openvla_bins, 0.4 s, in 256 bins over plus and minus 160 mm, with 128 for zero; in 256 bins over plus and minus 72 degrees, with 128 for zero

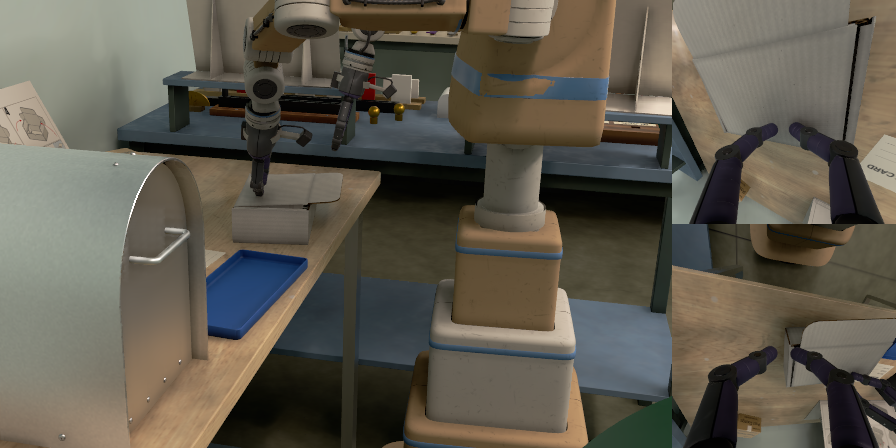R 1 -161 1818, -26 94 20, -6 20 -98, 14, tips 0 -16 145, 0 15 146. L -137 -72 1679, -8 72 69, -14 68 -72, 12, tips 0 14 145, 0 -15 147. Base. Camera 580, 2 -94 -33

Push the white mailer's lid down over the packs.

128 128 127 128 128 127 30 128 128 128 128 128 128 128 129 128 128 128 128 38 128 130 129 128 128 128 128 128 128
